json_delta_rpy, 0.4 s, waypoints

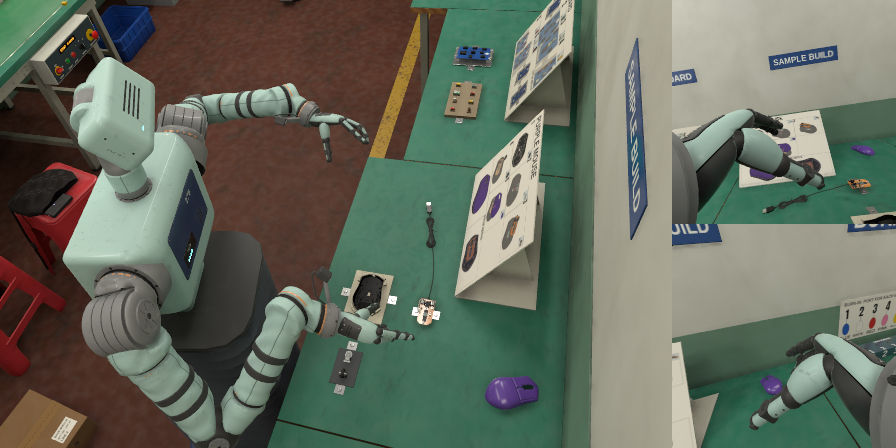R 476 -141 267, 63 51 -58, 67 -73 9, 61, tips 13 -11 103, 13 89 104, 5 37 63. L 365 305 302, 38 -66 -65, -90 -11 -42, 81, tips 25 3 105, 18 -92 103, 3 -92 105. Base. Camera 529 -684 1238, -14 62 -77, 99 7 -13

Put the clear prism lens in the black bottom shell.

{"right": {"position": {"x": 0.0, "y": 0.1, "z": 0.0}, "rotation": {"roll": 0.1, "pitch": 0.0, "yaw": 0.0}, "grip": 0.76, "thumb": {"thumb_x": -0.1, "thumb_y": 0.2, "thumb_z": 0.1}, "index": {"index_x": 0.7, "index_y": 0.2, "index_z": 0.4}, "middle": {"middle_x": 0.0, "middle_y": 0.0, "middle_z": -0.2}}, "left": {"position": {"x": 0.0, "y": 0.1, "z": 0.0}, "rotation": {"roll": 0.1, "pitch": 0.0, "yaw": 0.0}, "grip": 0.28, "thumb": {"thumb_x": 23.5, "thumb_y": -89.7, "thumb_z": -42.2}, "index": {"index_x": 4.8, "index_y": -28.3, "index_z": -21.1}, "middle": {"middle_x": -0.1, "middle_y": -31.2, "middle_z": -14.4}}, "base": {"forward": 0.1, "left": -0.2, "turn_left": 0.0}}
